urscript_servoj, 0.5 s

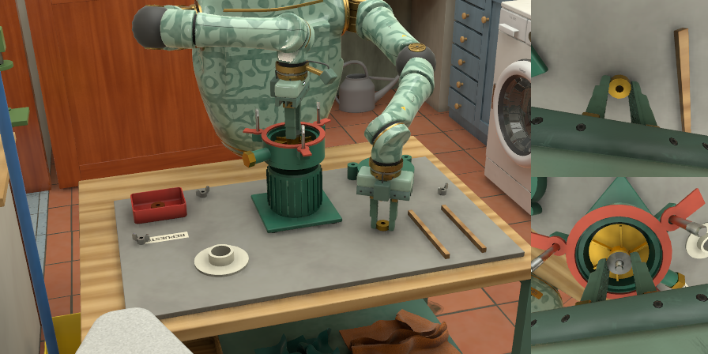R joints 117 20 -99 93 -107 104 -20, 490 -55 214, -1 0 -100, 86 -51 0, 31. L joints 90 10 -94 50 115 -94 37, 623 103 27, 0 -1 -100, 53 85 -1, 27. Torso joints 273. Base. Camera 1910 -436 836, -87 19 -45, 24 97 -4
servoj([2.0461, 0.3417, -1.7341, 1.6302, -1.8591, 1.8156, -0.3556]) # right
rq_move(184) # right
servoj([1.5679, 0.1759, -1.6431, 0.8735, 2.0005, -1.6415, 0.6400]) # left
rq_move(192) # left
set_torso([0.273])
set_base([0.000, 0.000, 0.0000])

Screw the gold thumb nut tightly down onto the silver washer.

servoj([2.0432, 0.3446, -1.7334, 1.6372, -1.8627, 1.8104, -0.3479]) # right
rq_move(153) # right
servoj([1.5673, 0.1755, -1.6432, 0.8725, 2.0007, -1.6413, 0.6392]) # left
rq_move(254) # left
